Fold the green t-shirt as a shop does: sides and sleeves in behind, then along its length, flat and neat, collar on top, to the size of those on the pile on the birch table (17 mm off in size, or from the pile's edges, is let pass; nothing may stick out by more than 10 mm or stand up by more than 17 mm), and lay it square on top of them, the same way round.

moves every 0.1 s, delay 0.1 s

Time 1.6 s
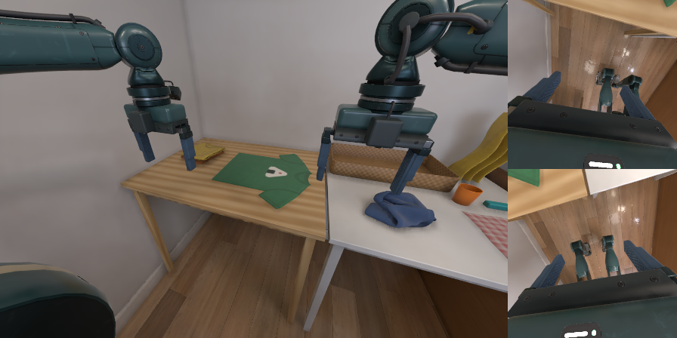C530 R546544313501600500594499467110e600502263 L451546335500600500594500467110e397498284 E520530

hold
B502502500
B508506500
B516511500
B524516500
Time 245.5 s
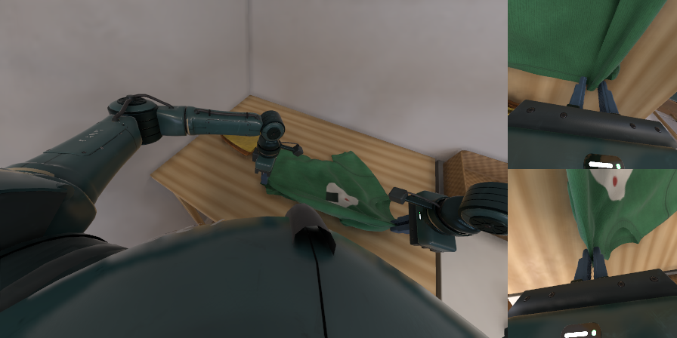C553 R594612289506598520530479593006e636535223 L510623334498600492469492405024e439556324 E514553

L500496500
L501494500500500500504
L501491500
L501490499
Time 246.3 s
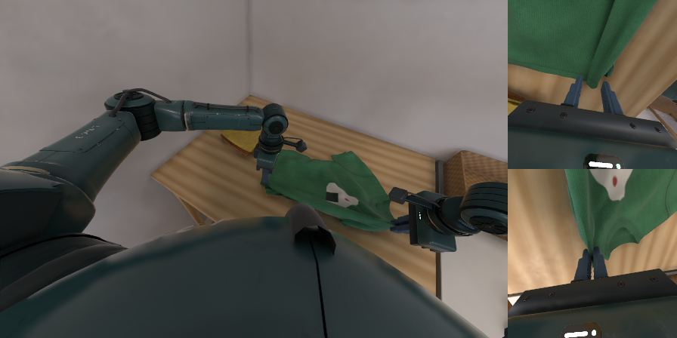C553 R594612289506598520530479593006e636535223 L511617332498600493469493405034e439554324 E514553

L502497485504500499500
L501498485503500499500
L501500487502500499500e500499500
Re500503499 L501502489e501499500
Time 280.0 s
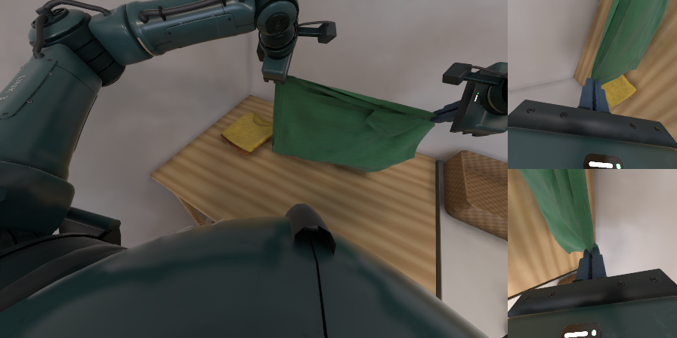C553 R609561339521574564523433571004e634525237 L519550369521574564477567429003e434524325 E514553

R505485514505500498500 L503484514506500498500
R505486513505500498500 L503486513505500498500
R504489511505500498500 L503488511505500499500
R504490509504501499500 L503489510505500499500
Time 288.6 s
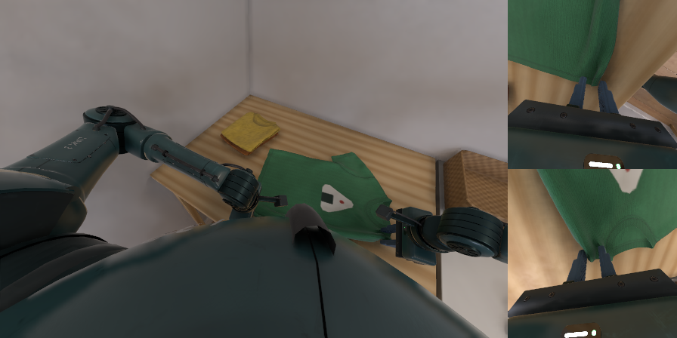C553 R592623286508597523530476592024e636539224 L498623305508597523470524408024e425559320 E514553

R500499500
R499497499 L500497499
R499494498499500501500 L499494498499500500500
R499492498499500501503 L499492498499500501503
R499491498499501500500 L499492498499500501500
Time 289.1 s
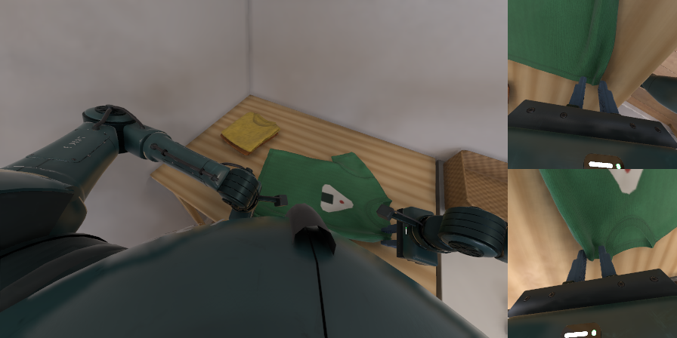C553 R592622285507597522530477593024e636539223 L498622304508597523470524408024e425559320 E514553

R500490498498501500500 L500491499
R500490499498500501503 L500490499498500501503
R500490501498500501500 L501489500497500501500
R501489504498500501505 L502489504497501501505
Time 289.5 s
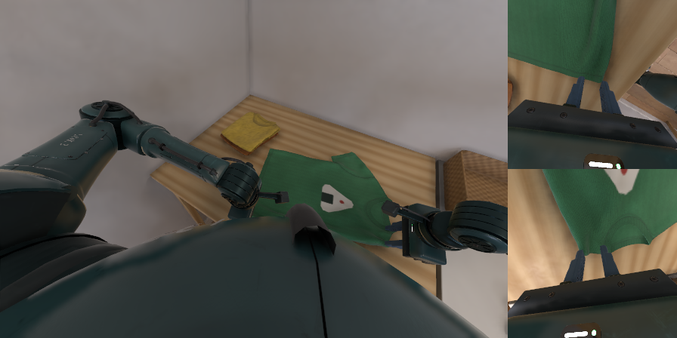C553 R592618285507598520531479593030e636538221 L498618303507598521470522407030e425557321 E514553

R504488513496500501500 L504489514497500501500
R508489522495500502505e501492521 L508489524496500502505
R510491529495500502500e499491527 L511491532494500502500
R512494533495500502503e498492530 L513494537494500502503e502493503
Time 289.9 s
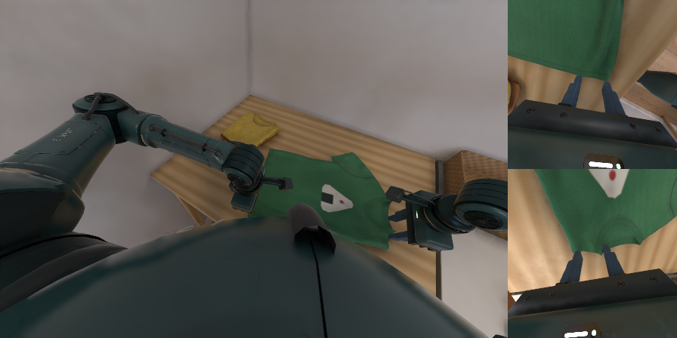C553 R593613290505599515531485594040e636536226 L500613309505599515469516406040e425553322 E514553

R511497533495500502500 L513498538495500502500e509496504
R510500531496500502503 L513500539496500501503
R510503530496500501500 L514502540497500501500
R511506529497500501503 L514505540497500501503
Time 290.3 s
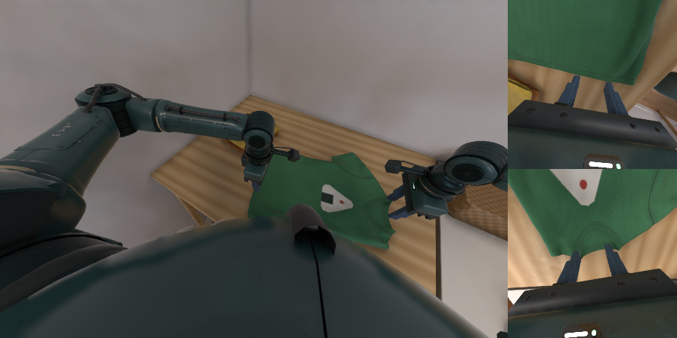C553 R598611304502600507531493595046e635534238 L505611326502600507469507405046e429550323 E514553

R510507528497500501500e493497525 L513507539497500501500
R509507526497500501500 L512507535498500501500
R508507523498500501500 L510507530498500501500
R507509518498500501500 L508508525
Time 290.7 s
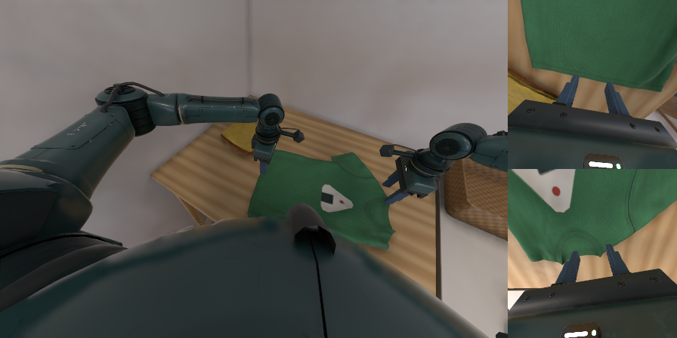C553 R602614317500600502531498595049e631534251 L511614342500600501469501405049e438551325 E514553

R506510516 L506510520
R505512514 L505511517500500500500
R504512512 L505512514
R504512510 L504512511
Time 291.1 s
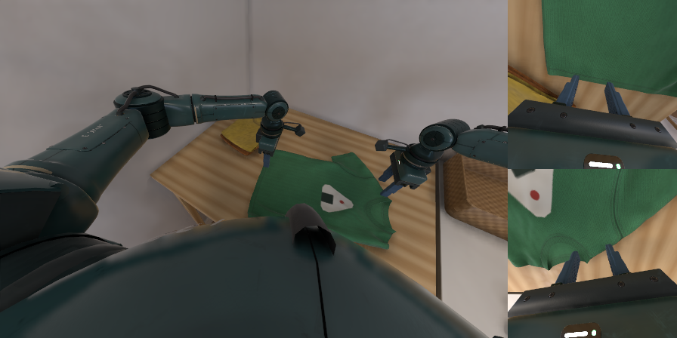C553 R605619324500600499531501595049e628536257 L514618352500600499469499405049e444553325 E514553

R503511508 L503511508
R502509506 L502509506
R501505504 L501505504
hold
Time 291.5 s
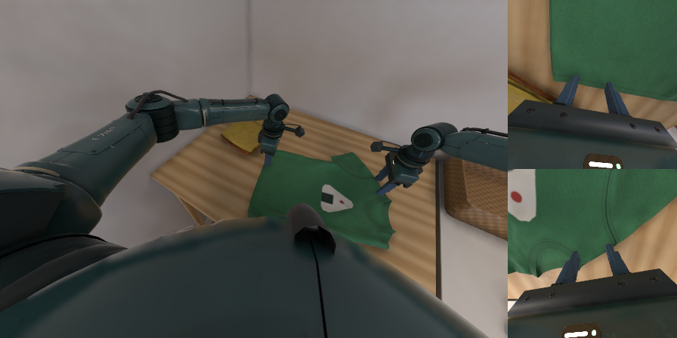C553 R606623327499600500531501595049e626539261 L515622356500600499469499405049e448555324 E514553

R500500500
hold
L500500500
R499503499 L501503500
R498507499 L501506501
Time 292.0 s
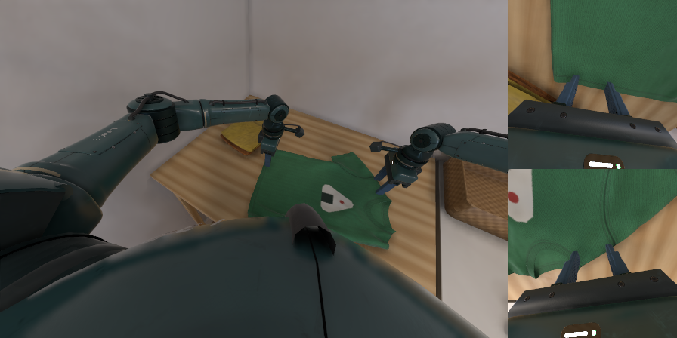C553 R606624328500600500531500595049e626539261 L515623356500600500469500405049e448555324 E514553

R498509498 L500508501
R498508498500500499500 L500508500
L501505500501500500500
hold
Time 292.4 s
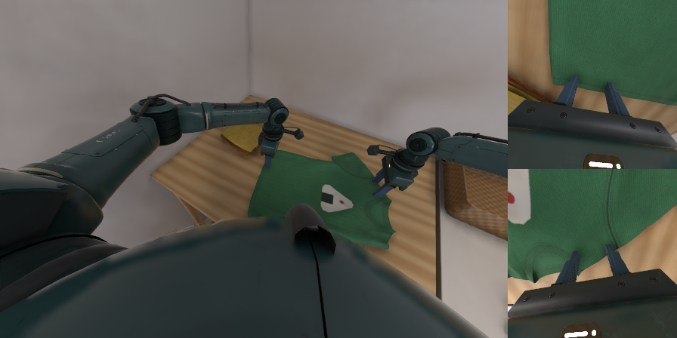C553 R605627327500600500531500595049e626540262 L515626356500600500469500405049e449557324 E514553

L500500500
hold
hold
R500502500 L500501500
R500503500 L500503500
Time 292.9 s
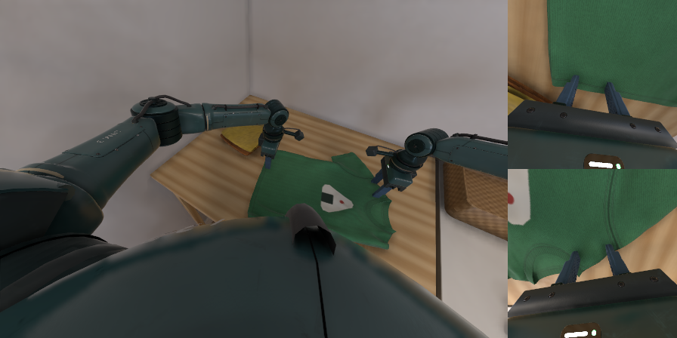C553 R605627327500600500531500595049e626540262 L515626357500600501469501405049e449557324 E514553

R500504500 L500504500
R500504500 L500504500
R500504500
hold
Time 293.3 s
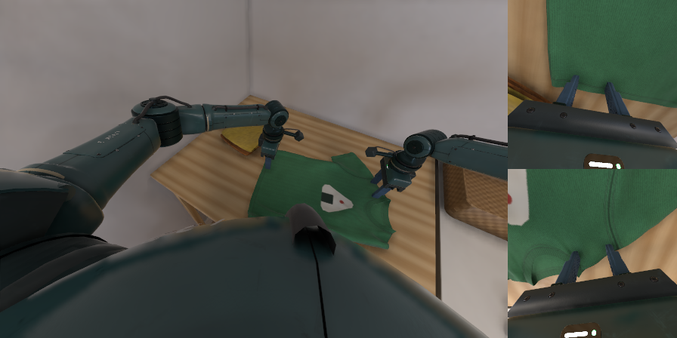C553 R605628327500600500531500595049e626541262 L516627357500600501469501405049e449558324 E514553

hold
L500504500
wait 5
R500504500500500500495 L500504500500500500495
hold
hold
hold
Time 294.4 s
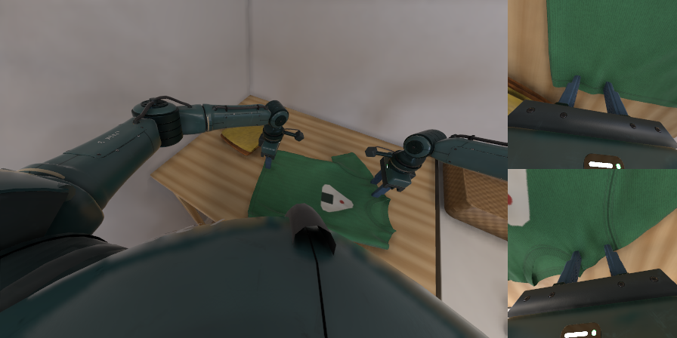C553 R605628328501600500531499595044e626541262 L516627357500600501469501405044e449558324 E514553

R500503500500500500495 L499504500500500500495
hold
hold
R501504499
R501504499499500500494 L500504500500500500494
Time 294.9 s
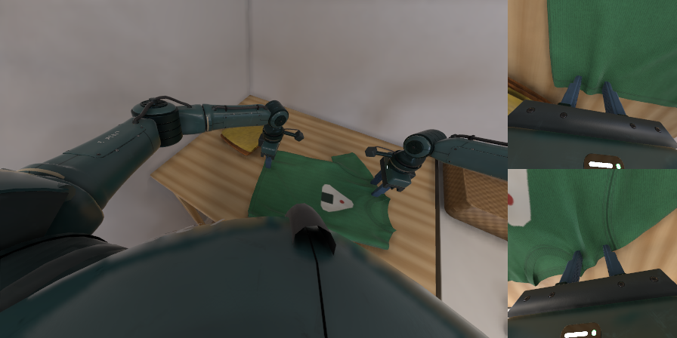C553 R605628328501600500531499595039e626541262 L516627357500600501469501405039e449558324 E514553

hold
R500504500
hold
R500504500500500500495 L499504500499500500495
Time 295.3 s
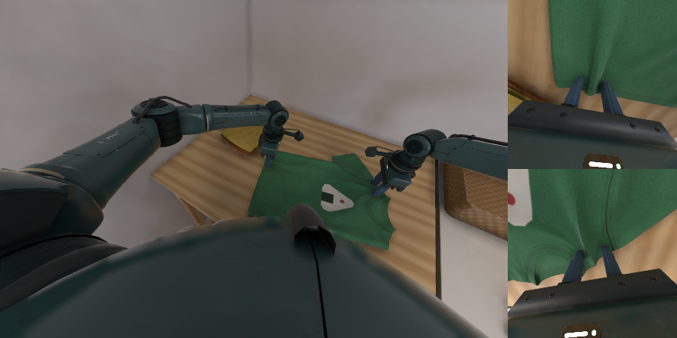C553 R605628328501600500531500595034e626541263 L516627357500600501469501405034e449558324 E514553

hold
hold
hold
R501504499500500501495 L500504501500499501494
hold
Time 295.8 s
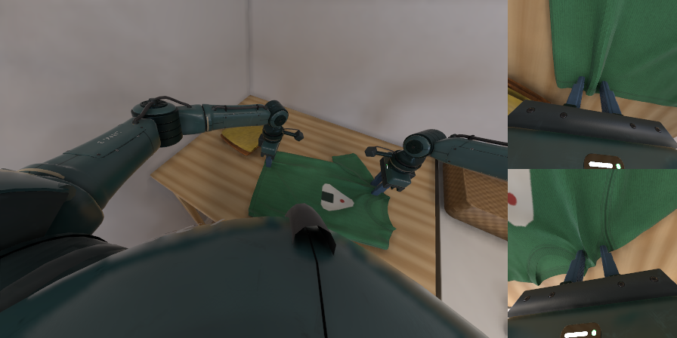C553 R605628328501600500531500595029e626541262 L516627357500600500469500405029e449558324 E514553

L499504500500500500500
hold
R501504499499500499494 L499504500500500500495
hold
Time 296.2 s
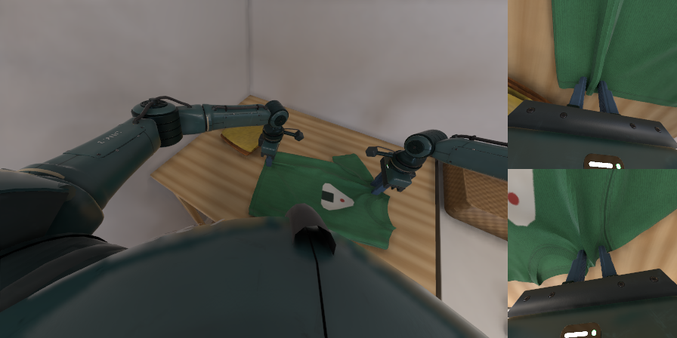C553 R605628328500600501531500595024e626541262 L516627357500600501469501405023e449558324 E514553

hold
hold
R500505499500500500495 L499504500500500501495
hold
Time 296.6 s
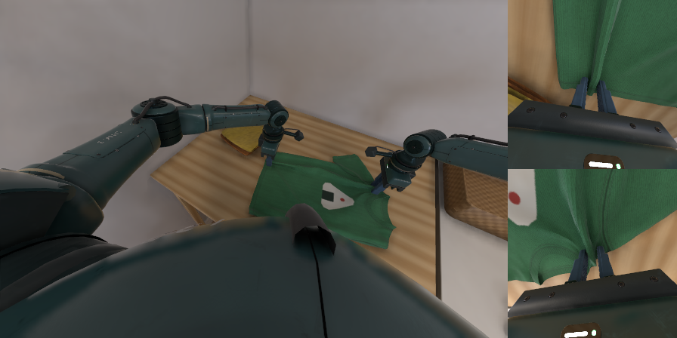C553 R605628328500600500531500595015e626541262 L516627357500600501469501405015e449558324 E514553

R501504499
hold
R501504499499500500495 L500504500499500500495
hold
hold
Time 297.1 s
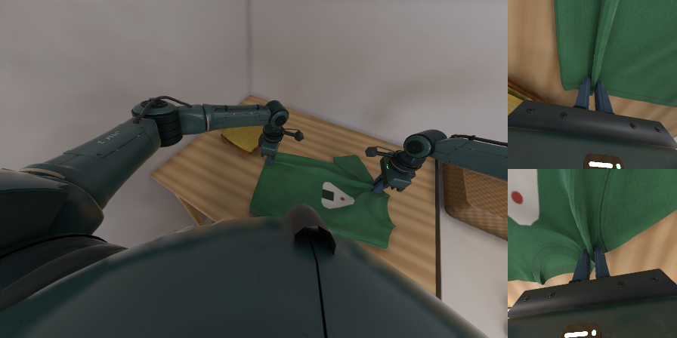C553 R605628328500600500531500595009e626541262 L516627357500600500469500405010e449558324 E514553

hold
R500505499500500500497 L500504500500500500497
hold
hold
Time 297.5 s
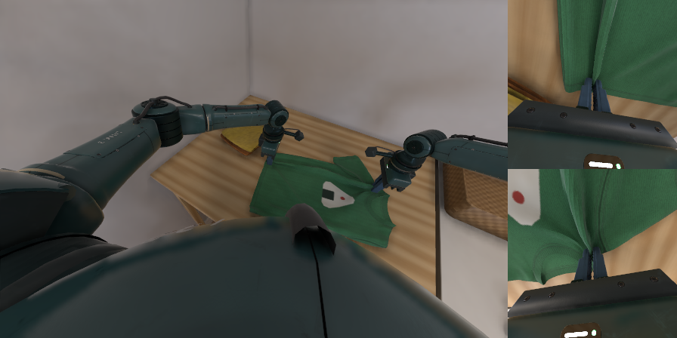C553 R605628328500600501531499595006e626541262 L516627357500600501469501405006e449558324 E514553

R501504499
hold
R501504499499500500490
hold
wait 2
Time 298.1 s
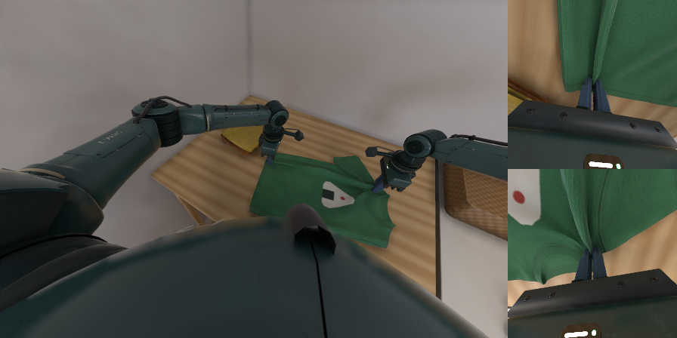C553 R605628328500600500531500595005e626541262 L516627357500600501469501405006e449558324 E514553

R500505500
hold
R501504499
hold
hold
hold
hold
hold
hold
hold
hold
hold
hold
R501505499
hold
hold
R501504499
hold
hold
hold
hold
hold
hold
hold
hold
R501505499
hold
hold
R501504499
hold
hold
hold
hold
hold
hold
hold
R501505499
hold
R501504499
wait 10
R500500498500500500500 L499499499
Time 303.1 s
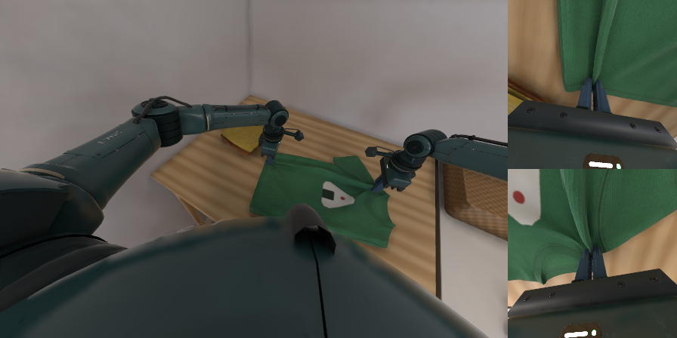C553 R605628328500600500531500595004e626541262 L516627357500600501469501405006e449558324 E514553

R500495497 L498494497500500500500
R500489496501500500500 L498489497501500500500
R499485496 L499485497
R499484495501500499500 L499483495501500499500
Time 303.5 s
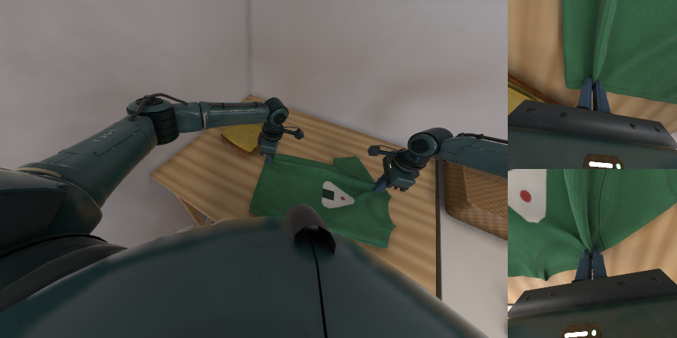C553 R605626326500600501531499595004e627540260 L515624356500600501469501405005e447556324 E514553

R498482495501500499500 L498482495502500499500
R498480495 L497480495
R498478494502500500500 L498479494501500500500
R498478493502500499500 L498477494502500500500
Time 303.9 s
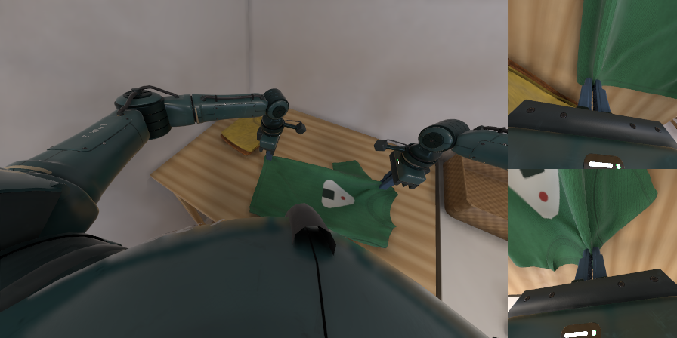C553 R604617324501600503531497595004e629537256 L514615353501600504469504405005e444553325 E514553

R498476493502500499500 L498475493503500499500
R498475492503500499500e505487485 L497475492503500499500
R497473491504500499500 L496474491503500499500e488486501
R496472490504500499500 L496472490503500499500e489483501
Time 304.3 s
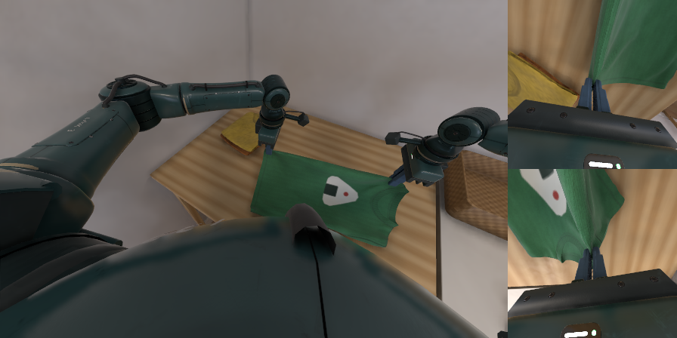C553 R603605320503600508531491595004e631532250 L513604350502600508469509405005e440548326 E514553

R496472489504500499500 L497471489504500498500
R497472489504500498500 L497472489504500499500
R496471490504500498500 L497471490504500499500
R496471492504500499500 L498470492504500499500
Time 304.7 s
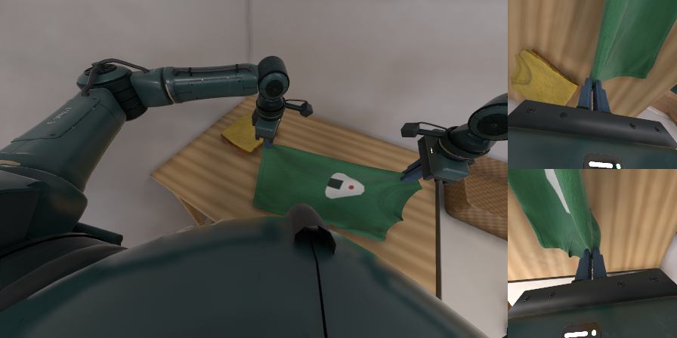C553 R602593316505599515530485594004e634529242 L511591345504599515470515406005e435542326 E514553

R497470493504500499500 L498470494504500499500
R499470495504500499500 L498470496504500498500
R499470498504500498500 L499470498504500498500
R500471500504500498500 L500471499504500499500
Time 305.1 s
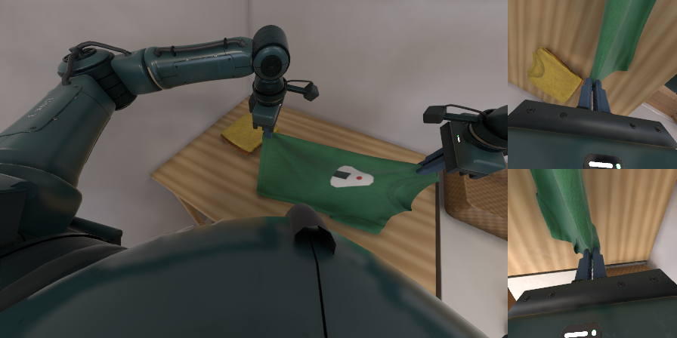C553 R601580313507598521530478593004e635527236 L511578342507597521470522407005e433536326 E514553

R500471501504500499500 L501470501504500499500
R500472501504500499500 L501471501504500499500e500483499
R500472501504500498500 L500472501504500499500e498482498
R501473501504500498500e499491497 L500473501504500499500
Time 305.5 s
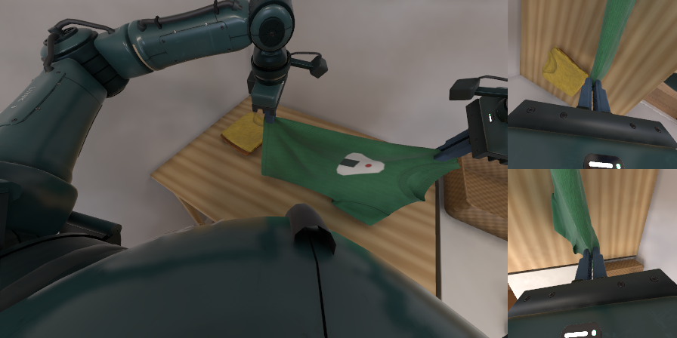C553 R601567313509596527530472591004e635525234 L511565342508596527470529409005e433529325 E514553

R501474502504500499500 L501474502504500499500
R501476503504500499500 L501476503503500499500
R501478503504500499500 L501478503503500499500
R501479503503500499500 L501479504503500499500
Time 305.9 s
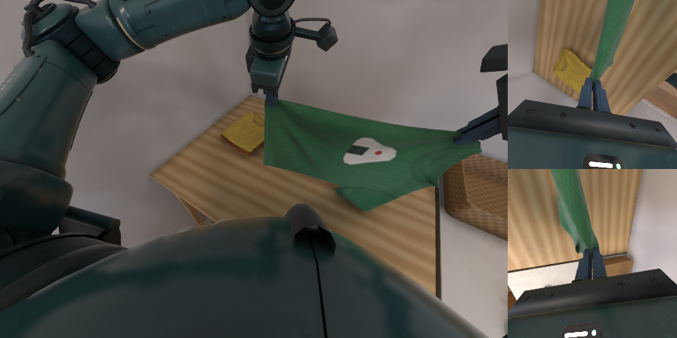C553 R601556314511594533529466589004e634521233 L511554343510594532471534411005e433523325 E514553

R501480504503500499500 L502480504503500499500
R501482504503500499500 L502482504503500499500
R501484503502500499500 L501484503503500499500
R501486503502500499500 L501486503502500499500
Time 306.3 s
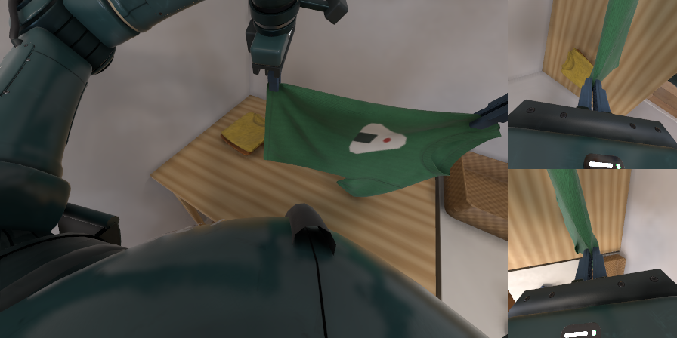C553 R601547316512592536529462588004e634519234 L512546345511592537471538412005e434519324 E514553

R501489503502500499500 L501489503502500499500
R501493502 L501493502
L500498501
hold
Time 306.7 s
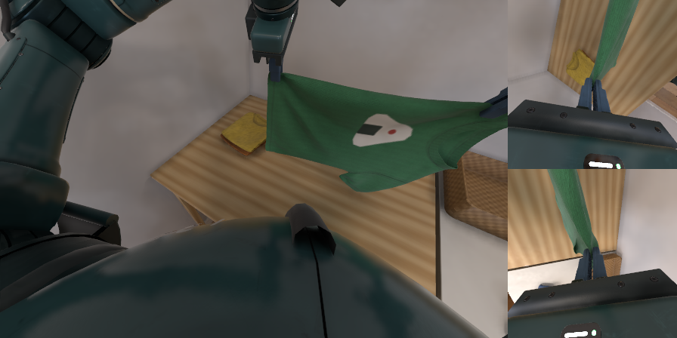C553 R602543317513592538528460587004e633518235 L512542346512591539472541413005e434517324 E514553

hold
hold
hold
hold
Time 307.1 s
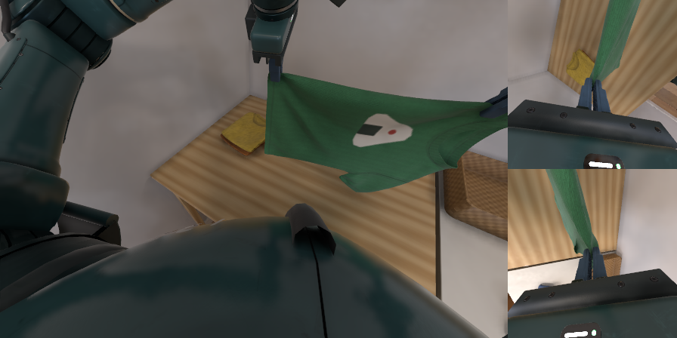C553 R602543317513592538528460587004e633518235 L512542346512591539472541413005e434517324 E514553

hold
hold
hold
hold
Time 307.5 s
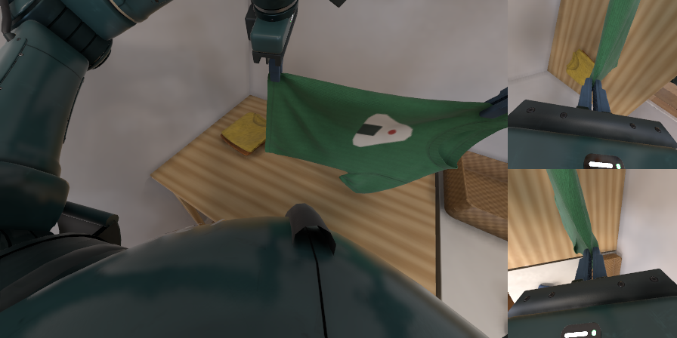C553 R602543317513592538528460587004e633518235 L512542346512591539472541413005e434517323 E514553

hold
hold
hold
hold
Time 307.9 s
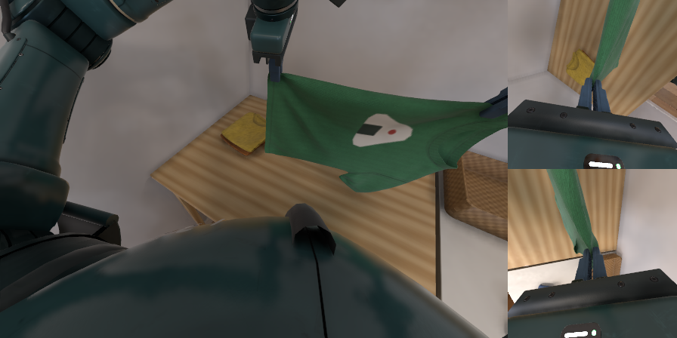C553 R602543317513592538528460587004e633518235 L512542346512591539472541413005e434517324 E514553

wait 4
R500502501 L500502500499500500500
R500505501 L500504500
R500507500499500500500 L500506500499500501500
R501507500498500501500 L499507500498500501500
R501507501 L500508500
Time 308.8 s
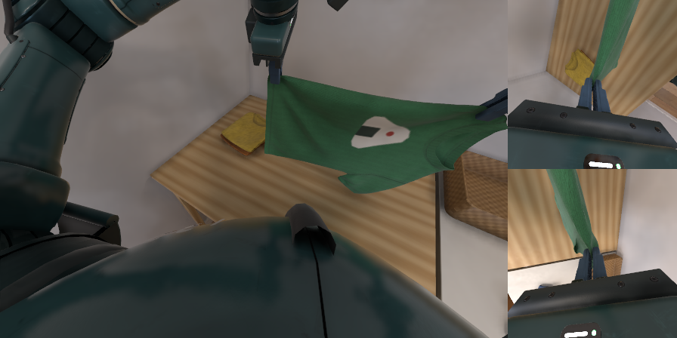C553 R602545317512592538528460587004e633518235 L512543346512592538472539413005e434518324 E514553

R500509501499500500500 L500509501498500500500
R500510500498500500500 L500511500498500501500
R500511499498500501500 L499511499497500501500
R499512497497500502500 L499512497497500501500
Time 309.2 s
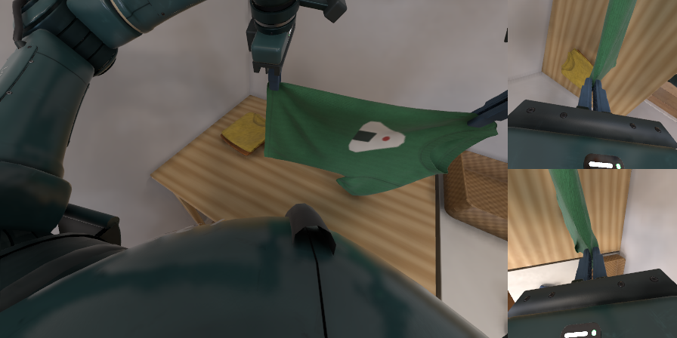C553 R602549317512593535529463588004e633519236 L512547346511593535471536411005e434520324 E514553

R498513494496500501500 L498513495496500501500
R497513491496500501500 L497514491496500501500
R495514488496500502500 L495514487496500502500
R494515483496500502500 L494515483495500502500
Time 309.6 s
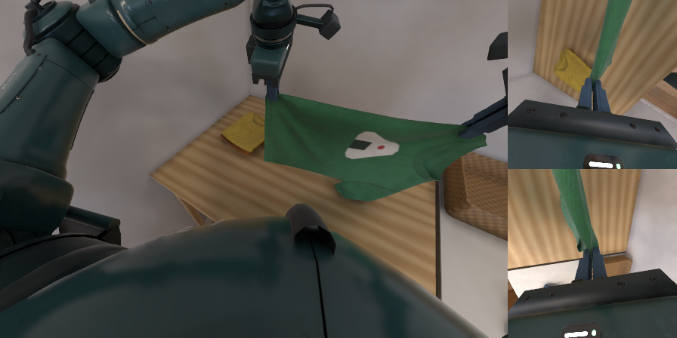C553 R601555314510595530529469590004e634521235 L511553344510595529471531410005e434523325 E514553

R493516480495500501500 L493515480495500502500
R493516479495500501500e502503489 L493515478495500501500
R492516478495500502500 L492516477495500501500
R492516477495500502500 L492516477495500502500
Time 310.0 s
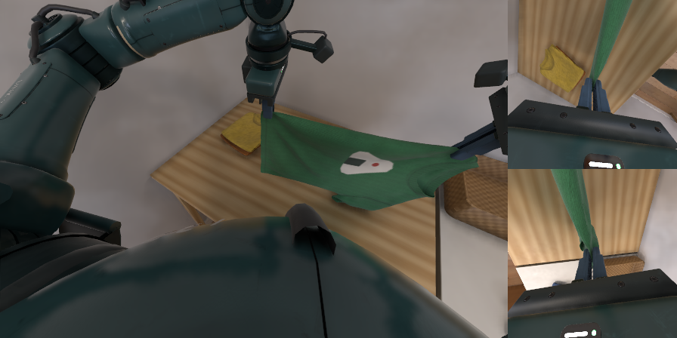C553 R598562306508597523530475592004e635523231 L508560335507597523470524408005e431526325 E514553

R492517478495500502500 L492516478495500502500e495504499
R493517481495500502500 L493517481495500502500
R494516482494500502500 L494516482495500502500
R495515484494500502500 L495516484495500502500
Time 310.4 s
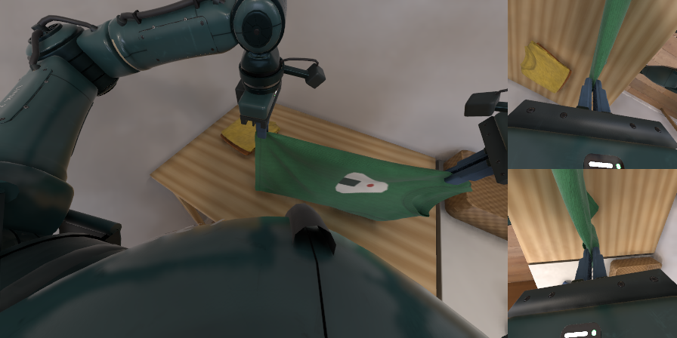C553 R595568297505599516531483594004e636526227 L505567326505599516470516406005e429529325 E514553

R495516485495500502500 L495516485495500502500
R495516486495500502500 L495515486494500502500
R495515487495500501500 L495514486494500501500
R496514487495500501500 L496514487495500501500
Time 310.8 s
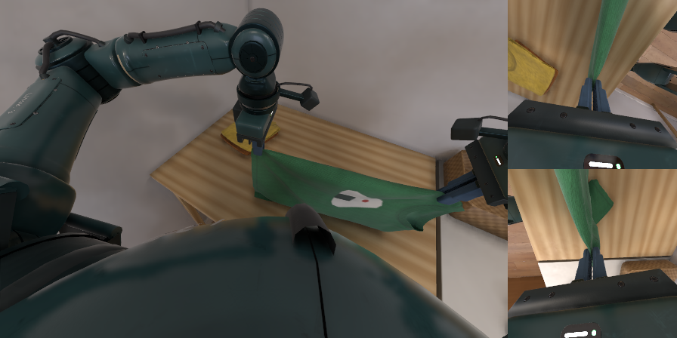C553 R593576290502600508531491595004e636529225 L503574319502600508469508405005e428533325 E514553

R496513488496500502500 L496514488496500502500
R496512489496500502500 L496513489496500502500
R496512490496500501500 L496512490496500501500
R497511491496500501500 L496511491496500501500
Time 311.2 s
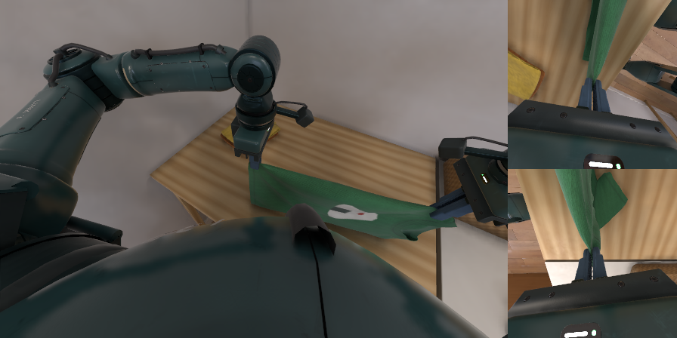C553 R591581285500600502531498595004e636530223 L501580314500600501469501405005e428536325 E514553

R497510491496500502500 L497510491497500501500
R498509492497500501500 L498509492497500501500
R498508493497500501500 L498508493497500501500
R498507495497500501500 L498507494498500501500
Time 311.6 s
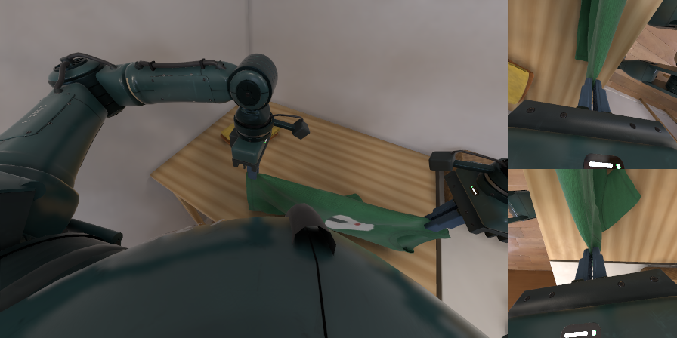C553 R590586281499600497531504595004e636532222 L500584310499600496469496405005e427539324 E514553

R499506496 L498505495498500501500
R499503497 L499503497
hold
R500500500
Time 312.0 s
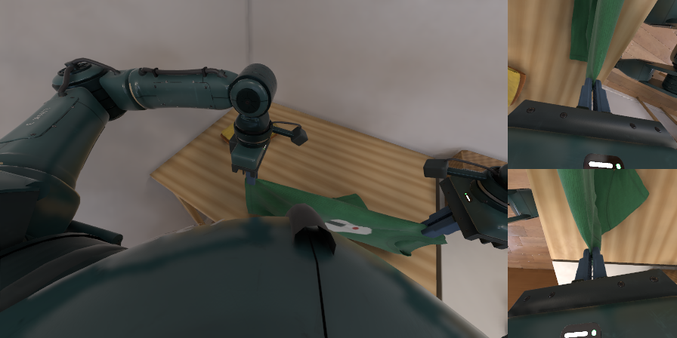C553 R589589279498600494531506595004e636532222 L499587308497600493469493405005e427541324 E514553

hold
hold
hold
hold
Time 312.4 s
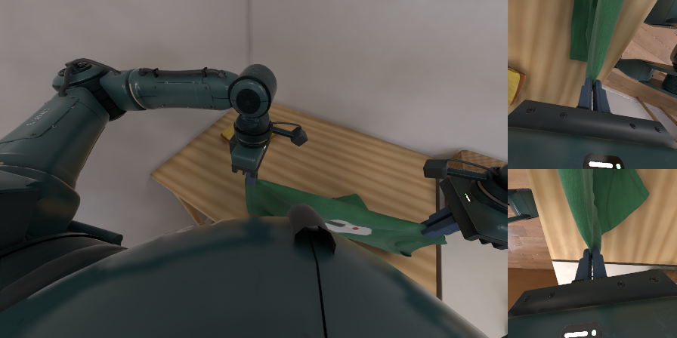C553 R589589279498600494531506595004e636532222 L499587308497600493469493405005e427541324 E514553

hold
hold
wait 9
R501502502499500501500 L501502502
R501504504498500501500 L501505505499500500500
